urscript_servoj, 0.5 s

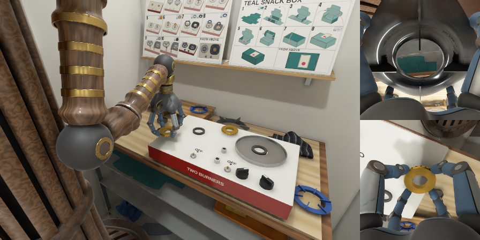R joints 6 -26 10 134 5 -108 -51, 314 -327 943, 1 1 -100, 79 61 1, 73, tips 0 -47 178, 46 0 179, 0 46 179, -46 0 178. L joints -5 -49 -6 138 0 -81 -71, 219 165 906, 14 -10 -98, -17 98 -13, 195, tips 0 126 167, 127 0 167, 0 -127 167, -127 0 167. Torso joints 576. Base. Camera -374 -473 1362, 88 11 -47, 12 -99 -1
servoj([0.1012, -0.4603, 0.1759, 2.3451, 0.0904, -1.8818, -0.8844]) # right
rq_move(160) # right
set_thumb([0.000, -0.047, 0.178]) # right
set_index([0.046, 0.000, 0.179]) # right
set_middle([0.000, 0.046, 0.179]) # right
set_ring([-0.046, 0.000, 0.178]) # right
servoj([-0.0853, -0.8501, -0.1095, 2.4127, -0.0028, -1.4090, -1.2397]) # left
rq_move(0) # left
set_thumb([0.000, 0.126, 0.167]) # left
set_index([0.127, 0.000, 0.167]) # left
set_middle([0.000, -0.127, 0.167]) # left
set_ring([-0.127, 0.000, 0.167]) # left
set_torso([0.576])
set_base([0.000, 0.000, 0.0000])

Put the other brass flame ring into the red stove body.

servoj([0.1154, -0.5582, 0.2539, 2.3413, 0.1418, -1.7939, -0.9997]) # right
rq_move(179) # right
set_thumb([0.000, -0.038, 0.176]) # right
set_index([0.031, 0.000, 0.174]) # right
set_middle([0.001, 0.032, 0.174]) # right
set_ring([-0.031, 0.001, 0.174]) # right
servoj([-0.0854, -0.8508, -0.1101, 2.4148, -0.0041, -1.4101, -1.2393]) # left
set_thumb([-0.006, 0.084, 0.178]) # left
set_index([0.061, 0.000, 0.180]) # left
set_middle([0.001, -0.061, 0.179]) # left
set_ring([-0.065, -0.001, 0.179]) # left
set_base([0.000, 0.000, 0.0003])
